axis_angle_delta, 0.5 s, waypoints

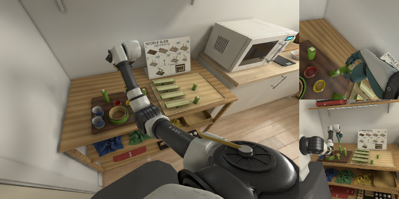R 657 -198 1017, 0 0 -100, 100 0 0, 24, tips 15 26 125, 24 65 126, 6 66 125, -10 43 56, -22 42 51. Base. Head -29 47. Camera 79 -41 1450, 57 -33 -75, -48 -88 2

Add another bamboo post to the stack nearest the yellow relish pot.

position: 0.0 0.1 -2.0; rotation: 0.60 -0.50 0.62 1.1; gripper: 0.9; thumb: 0.1 1.3 -0.3; index: -0.1 -0.8 -0.2; middle: 0.0 -0.5 -0.2; ring: 0.0 0.0 0.0; little: 0.0 0.0 0.0
base: 0.0 0.0 0.0
